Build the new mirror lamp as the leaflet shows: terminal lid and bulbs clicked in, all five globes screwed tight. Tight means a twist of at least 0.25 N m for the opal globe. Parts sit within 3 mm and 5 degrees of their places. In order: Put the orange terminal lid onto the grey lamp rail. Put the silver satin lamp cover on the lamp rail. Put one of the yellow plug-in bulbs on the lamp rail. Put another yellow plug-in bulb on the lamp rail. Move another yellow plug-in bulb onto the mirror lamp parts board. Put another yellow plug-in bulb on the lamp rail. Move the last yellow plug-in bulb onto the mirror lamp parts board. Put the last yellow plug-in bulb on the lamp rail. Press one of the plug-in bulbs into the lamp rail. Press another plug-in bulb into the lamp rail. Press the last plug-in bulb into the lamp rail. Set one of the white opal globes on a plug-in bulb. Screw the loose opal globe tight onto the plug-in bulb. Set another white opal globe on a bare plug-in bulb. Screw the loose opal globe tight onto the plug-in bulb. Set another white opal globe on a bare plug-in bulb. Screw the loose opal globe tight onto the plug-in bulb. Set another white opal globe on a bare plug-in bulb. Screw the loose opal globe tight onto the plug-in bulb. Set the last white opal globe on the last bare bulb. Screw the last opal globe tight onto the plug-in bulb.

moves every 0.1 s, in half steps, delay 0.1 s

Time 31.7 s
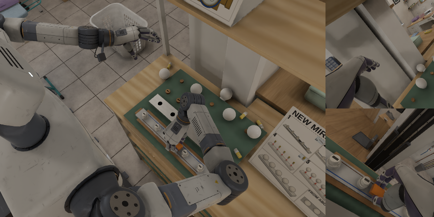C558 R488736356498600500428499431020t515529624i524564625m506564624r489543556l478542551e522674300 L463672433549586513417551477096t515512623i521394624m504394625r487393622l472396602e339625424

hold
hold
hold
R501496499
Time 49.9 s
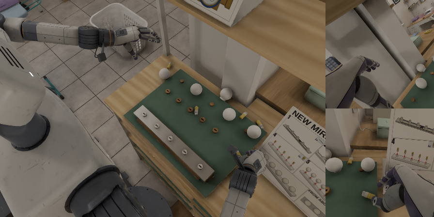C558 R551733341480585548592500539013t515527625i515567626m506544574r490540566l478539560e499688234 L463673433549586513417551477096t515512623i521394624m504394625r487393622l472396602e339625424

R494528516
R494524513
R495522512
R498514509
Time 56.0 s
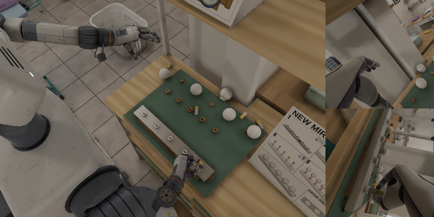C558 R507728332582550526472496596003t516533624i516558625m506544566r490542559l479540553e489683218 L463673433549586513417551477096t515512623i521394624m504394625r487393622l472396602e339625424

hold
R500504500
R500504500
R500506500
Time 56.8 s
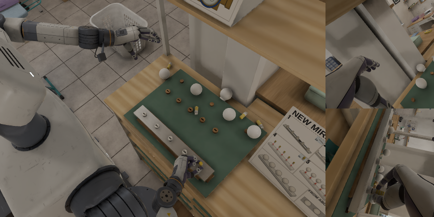C558 R507730332582550526472496596003t516532624i516558625m506544566r490542559l479540553e488683218 L463673433549586513417551477096t515512623i521394624m504394625r487393622l472396602e339625424

Rt500507499
Rt500503499i500497499
Rt500499500i500501500
Rt501498500i500503500
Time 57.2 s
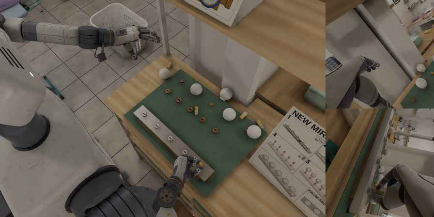C558 R507730332582550526472496596004t516532625i516558625m506544566r490542559l479540553e488683218 L463673433549586513417551477096t515512623i521394624m504394625r487393622l472396602e339625424

Rt501496500i500504500
Rt500494500i499508500m500500502r500500502l500500502
Rt499496500m500501503r500498503l500500503
Rt499498500m500501504r500498504
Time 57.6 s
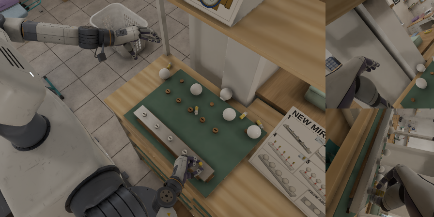C558 R507730332582550526472496596008t516529625i516561625m506544566r490542559l479540553e488683218 L463673433549586513417551477096t515512623i521394624m504394625r487393622l472396602e339625424

Rm500500502r500498503l500500503
Rm500500502r500500502
Rm500500502r500500502
R500494500l500500501
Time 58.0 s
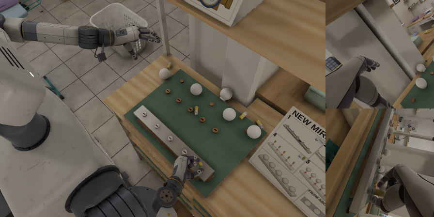C558 R507730332582550526472496596015t515526625i515567625m507545570r491540563l478540557e488683218 L463673433549586513417551477096t515512623i521394624m504394625r487393622l472396602e339625424

R500480500m500500502r500500502l500500501
R510466504503508503500
R526458510508518510500m500499501l501499502
R550462519514532518500m500499501
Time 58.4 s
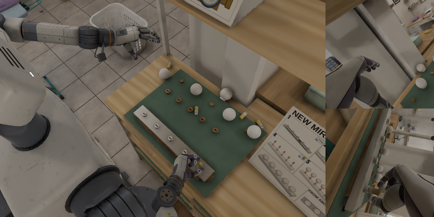C558 R508727332582551525474495596015t515526625i515567625m507545572r491540565l478540558e488683218 L463672433549586513417551477096t515512623i521394624m504394625r487393622l472396602e339625424

R574474529520546523500l500499501
R587484535525556528500m500499501e480550563
R588486537527558530500t500501500
R585486537528558528500
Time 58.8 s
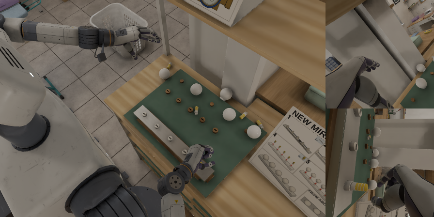C558 R522721337578562508506480598014t515526625i515567625m507544573r491540566l479539560e486690227 L463672433549586513417551477096t515512623i521394624m504394625r487393622l472396602e339625424

R580490537530556527500
R574494537532556527500
R567498539534556525500
R562500542535556524500e483528611
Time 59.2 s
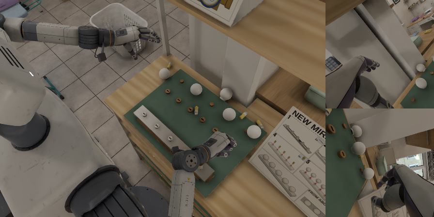C558 R538720344563577494549466580013t516527625i515567625m507543574r491540566l478539560e481700246 L463673433549586513417551477096t515512623i521394624m504394625r487393622l472396602e339625424

R559500545537558522500e515512603
R555500547537558522500e543498593
R549500547536556519500e554488587
R539500549536556519500e552482582
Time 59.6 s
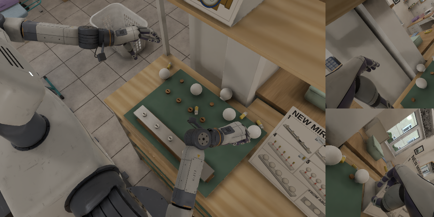C558 R550720353545589493582461542013t516527625i515567625m507543574r491540566l478539560e483703268 L463672433549586513417551477096t515512623i521394624m504394625r487393622l472396602e339625424

R534500552538556518500e551476584
R527502554536556517500e547470583
R521506554536558517500e537468587
R514508556535560515500e510470596
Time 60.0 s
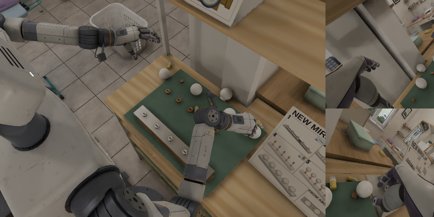C558 R557721364532595502595468495013t516527625i515567625m507543574r491540566l478539560e493698285 L463672433549586513417551477096t515512623i521394624m504394625r487393622l472396602e339625424

R504512558535560515500e492468601
R496514561533560514500e500460595
R489518560532558513500e514450586
R488516552526552510500e519448571
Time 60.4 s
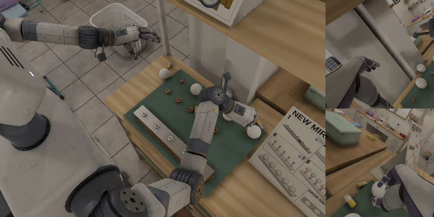C558 R558724377525596514585486449013t516527625i515567625m507543574r491540566l478539560e495691306 L463673433549586513417551477096t515512623i521394624m504394625r487393622l472396602e339625424

R492512539520540507500e514456556
R495508523512524505500e507472534
R496502510506510503500e504488514
hold
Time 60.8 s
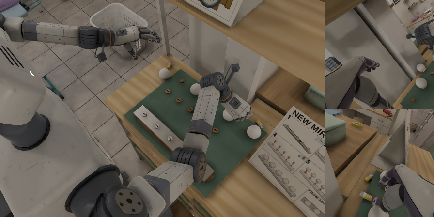C558 R557726386525595521566499425013t516527625i515567625m507543574r491540566l478539560e498682317 L463673433549586513417551477096t515512623i521394624m504394625r487393622l472396602e339625424

R501500499
hold
R503512503499500501500
R507530507e512486508
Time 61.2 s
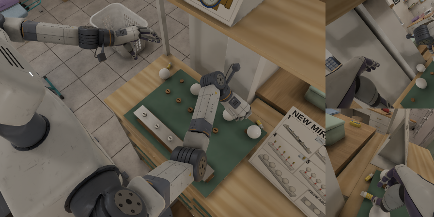C558 R556726386525594522565500424013t516527625i515567625m507543574r491540566l478539560e498682318 L463672433549586513417551477096t515512623i521394624m504394625r487393622l472396602e339625424

R510542509499500501500e518480513
R513546509e516476518
R512540511499498501500e511474521
R510532507e507478519
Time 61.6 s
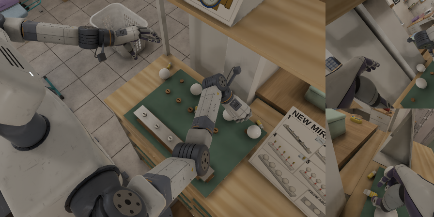C558 R558734388524595521565500424013t516527625i515567625m507543574r491540566l478539560e500678321 L463673433549586513417551477096t515512623i521394624m504394625r487393622l472396602e339625424

R506524505e502482518
R503522506501500501500e501482517
R504516504e501486514
Re500494508
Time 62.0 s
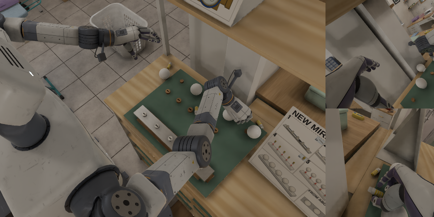C558 R560740389523595520565500424013t516527625i515567625m507543574r491540566l478539560e501673325 L463672433549586513417551477096t515512623i521394624m504394625r487393622l472396602e339625424

hold
hold
Rt500502500i500499500
Rt500505500i501490500
hold
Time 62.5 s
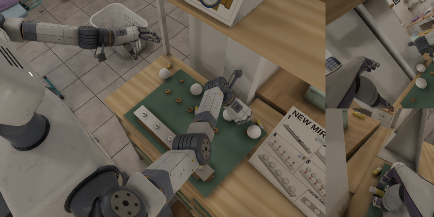C558 R560741390523595521565501424013t515527625i515567625m507543574r491540566l478539560e501673325 L463672433549586513417551477096t515512623i521394624m504394625r487393622l472396602e339625424

Rt500506500i500495500
Rt500507500i500497500
Rt500507499
Rt501507498i501494499l501500499
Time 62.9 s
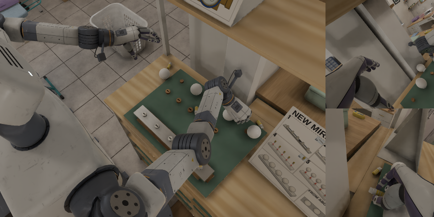C558 R560741390523595521566501424006t515530625i516559626m507543574r491540566l478539560e501673325 L463672433549586513417551477096t515512623i521394624m504394625r487393622l472396602e339625424

Rt501511496i502489496m500500497r500500498l501500497
Rt501514495i502486494r500500497
R500492497i502487495m500500497l501500497
R500474497t501515496m500500497r500500497l501500497e518506484
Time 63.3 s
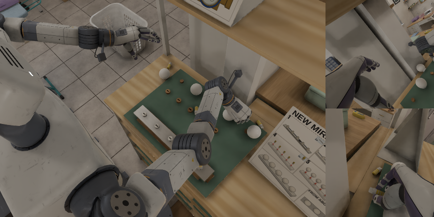C558 R560741390523595521565501424003t515532625i516557625m507543572r491540564l479539558e501673325 L463673433549586513417551477096t515512623i521394624m504394625r487393622l472396602e339625424

R500462500t501513497i502489497m500500497r500500497e526500483
R501460501t501511497i502490497m500500497l500500498e526494486
R500472500t501509497i502491497m500500497r499500497l500500498e519496491
Rt501506498i501493498m500500497l500501498
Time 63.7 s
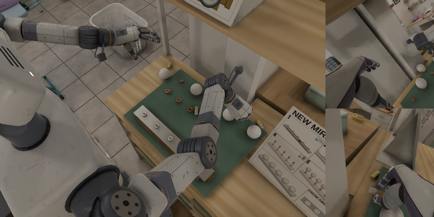C558 R560734389523595521565500424002t515533625i516557626m507543568r491539561l480539555e505673322 L463672433549586513417551477096t515512623i521394624m504394625r487393622l472396602e339625424

Rr499501498l500501499
Rm500501499l500501500
Rr500502500l500501500
R494492497494492503500
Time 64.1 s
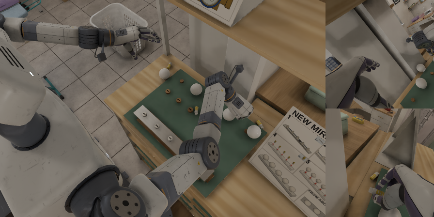C558 R560733389523595521565500424003t515532625i516557626m507544566r490540558l479540553e507673321 L463673433549586513417551477096t515512623i521394624m504394625r487393622l472396602e339625424

R485482492486476506500e524502476
R480476487478464510500e534504463
R475472483474456511500t501508498i501492497e532506462
R472470483472452513500t501509498i501491497r500501499e528504463
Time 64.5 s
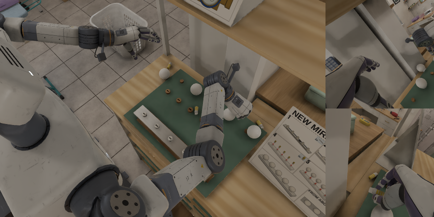C558 R558730388518597517573498432004t515532625i516558626m507544566r490541559l479541553e511673317 L463672433549586513417551477096t515512623i521394624m504394625r487393622l472396602e339625424

R471468484472452513500t501510497i501490496m500500499r500501498l500501499e528500466
R468470485472452513500t501512497i501489496m500500498e526496472
R467472483472452510500t501510497i501490497r500501498l500501499e524496473
R465476482471452506500t501509498i501492498e521494476
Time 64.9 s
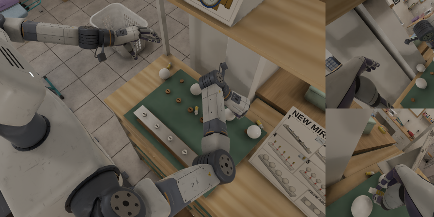C558 R551723384506600499594494466003t515532625i516557625m507545565r490542557l478542552e516674310 L463673433549586513417551477096t515512623i521394624m504394625r487393622l472396602e339625424

R461482481470454500500t501508498i501493498r499500500e519496479
R455486478471454496500t501507499m500500501r500500501l501499501e516496479
R452492475471454493500t501507498
R449496473471452487500m500500502r500500501
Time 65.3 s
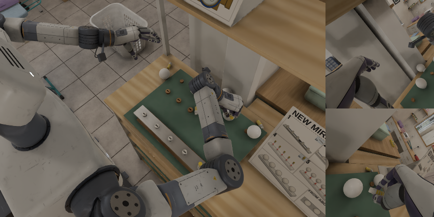C558 R542719379509597480600491502004t515532625i516557626m507544564r490543557l478542552e520673305 L463673433549586513417551477096t515512623i521394624m504394625r487393622l472396602e339625424

R446500473474454484500t501508498
R448502471474454481500t501507498
R446502473474454481500
R446502470474454481500r500500501
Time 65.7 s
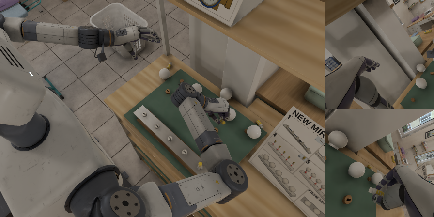C558 R532718373529590467591484538004t515532625i516557626m507544566r490542558l479541553e523673300 L463673433549586513417551477096t515512623i521394624m504394625r487393622l472396602e339625424

R446504470475454483500
R445504469474454481500l500500501
R447504469475454480500t500508498
R447504469475454480500t500507498
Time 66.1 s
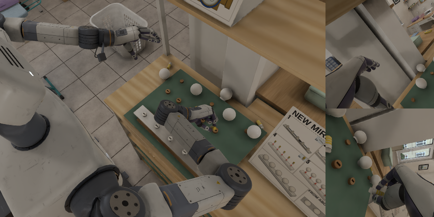C558 R521718366553577465570483569004t515532625i516557626m507544566r490542559l479541553e524673297 L463673433549586513417551477096t515512623i521394624m504394625r487393622l472396602e339625424

R446504467475454480500
R446506467478454480500
R447510466482452478500e507490504
R447514463486452474500e504494504
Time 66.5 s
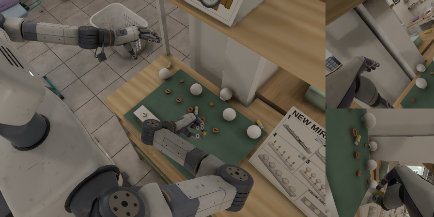C558 R511719360574562475540489591004t515532625i516557626m507544566r490542559l478541554e526671296 L463673433549586513417551477096t515512623i521394624m504394625r487393622l472396602e339625424

R449516464490452472500e497510489
R449520464496452472500e490524469
R451522461499454472500t501508498e491530457
R456520465499458475500t501509498i501491497r500500499l500500499e492526455
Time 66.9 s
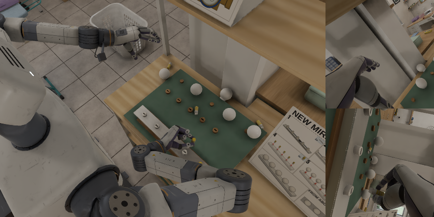C558 R500721353590544501503492600004t515532625i516557626m507544566r490542559l478541554e526673294 L463673433549586513417551477096t515512623i521394624m504394625r487393622l472396602e339625424

R465516471499464477500t501511497i502490496m500500498r500500498l500500498e495520458
R478510483501476484500t501512497i502489496e499512472
Rt501511497i501490496r500501498l500501499e499504489
Rt501507498i501494498r500500499
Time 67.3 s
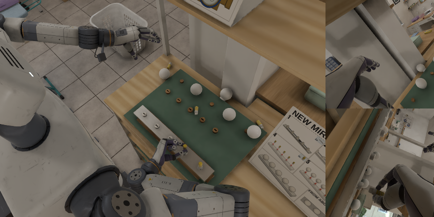C558 R493724348593529524477494597004t515532625i516556625m507545564r490542557l478541552e524677286 L463672433549586513417551477096t515512623i521394624m504394625r487393622l472396602e339625424

Rm500500501r500500501l501500501
hold
R499504501
R499508501e495508487
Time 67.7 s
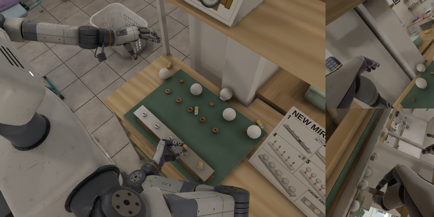C558 R493724348593529525476494597004t515532625i516557625m507545565r490542558l479541552e524677285 L463673433549586513417551477096t515512623i521394624m504394625r487393622l472396602e339625424

R499510501497500500500e493512481
R500512500e493512481
R500512500e494510483
R500512500499498499500e494510483
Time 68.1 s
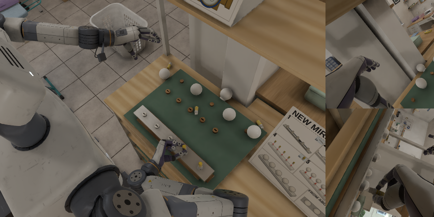C558 R492726348593529524476495597004t515532625i516557625m507545565r490542558l479541553e523679283 L463673433549586513417551477096t515512623i521394624m504394625r487393622l472396602e339625424

R499510499e494510483
R499508499e494510483
R500506500e494508483
Re494508483
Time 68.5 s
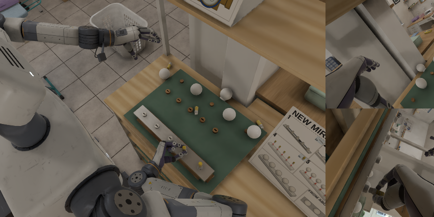C558 R492728348593529525476496597004t515532625i516557625m507545565r490542558l479541553e522681279 L463673433549586513417551477096t515512623i521394624m504394625r487393622l472396602e339625424

R500504500
R500506500e494508483
Re492508485
R500504500
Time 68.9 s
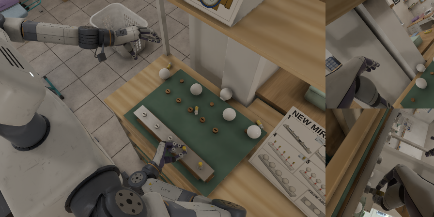C558 R492729348593529525476496597004t515532624i516557625m507545565r490542558l479541553e520683276 L463673433549586513417551477096t515512623i521394624m504394625r487393622l472396602e339625424

R500506500
R500508500
R500508500
hold
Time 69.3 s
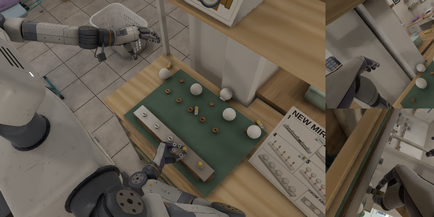C558 R492730348592529525476496597004t515532624i516557625m507545565r490542558l479541553e520684275 L463673433549586513417551477096t515512623i521394624m504394625r487393622l472396602e339625424

hold
Rm499500501r500499501
Rt501503499i500497499m500500501
Rt500499500i500501500m501500500r500501500
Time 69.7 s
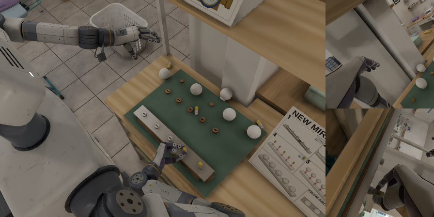C558 R492731348592529525475496597004t515532624i516557625m507545565r490542558l479541553e519684275 L463672433549586513417551477096t515512623i521394624m504394625r487393622l472396602e339625424

Rt500498500i500503500m501500499r500501499
Rt500496500i500504500m500500499
Rt500494500i499509500m499500502r500499502l500499502
Rt500496500m499501504r500498504l500500503
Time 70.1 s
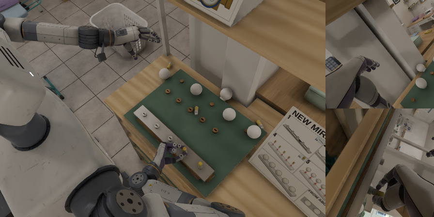C558 R492731348592529525475496597008t515529625i516559625m507545565r490543558l479541553e519684275 L463673433549586513417551477096t515512623i521394624m504394625r487393622l472396602e339625424

Rt500499500i499505500m499501504r500500504l500500503
Rm500499506r500501503l500500503
Rr500500502
Rm500499504r500500502
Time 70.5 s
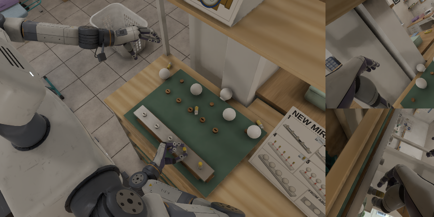C558 R492731348592529525476496597015t515526625i515567625m506545570r490542562l478541556e520684275 L463673433549586513417551477096t515512623i521394624m504394625r487393622l472396602e339625424

R500494500l500500501
R500486500m500500502r500500502
R506472503502504504500l500499501
R515458508506510508500r500499501
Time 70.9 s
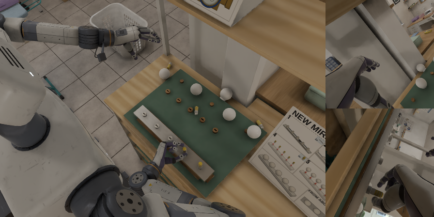C558 R492729348592529525475495597014t515526625i515567625m506544573r490542564l478541558e520683275 L463673433549586513417551477096t515512623i521394624m504394625r487393622l472396602e339625424

R532458518511520518500
R554472527517532532500r500499501l501500501e510490501
R571484535523540540500l501500501e509490502
R581488541525544541500e507492501
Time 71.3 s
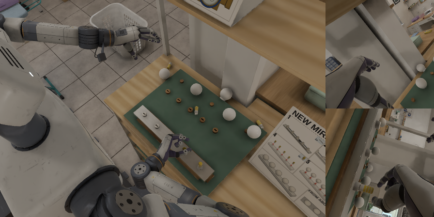C558 R499722351590540514491486599014t515526625i515567625m507543574r490541566l478540559e522682274 L463672433549586513417551477096t515512623i521394624m504394625r487393622l472396602e339625424

R588492542525544541500e507494501
R594496545523542540500e509492502
R601500546522540539500e510488507
R601504546522538536500e509488511
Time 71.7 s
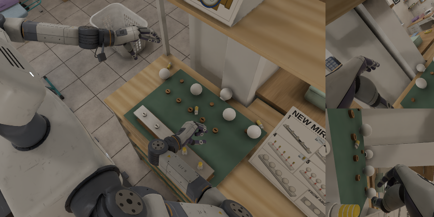C558 R517722360576565496529471591014t515526625i515567625m507543574r490540566l479540559e524680274 L463673433549586513417551477096t515512623i521394624m504394625r487393622l472396602e339625424

R603506544520536534500e509490514
R601506546520534534500e507490519
R604506546521536533500e506490527
R603508544521536533500e503490532
